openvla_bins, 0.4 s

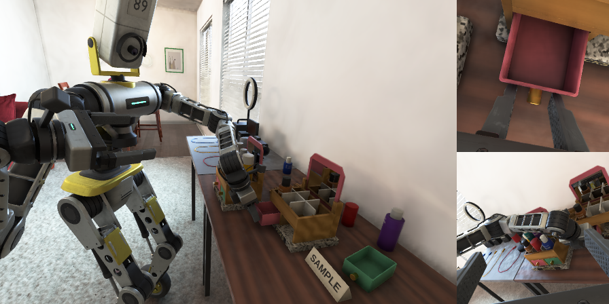R -186 -33 439, 68 -11 73, 62 62 -49, 110. L 84 205 729, 36 84 41, 26 33 -91, 36. Base. Camera 473, 5 -94 -33

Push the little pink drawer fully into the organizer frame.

128 128 128 128 128 128 255 156 127 135 128 128 128 84 128 128 128
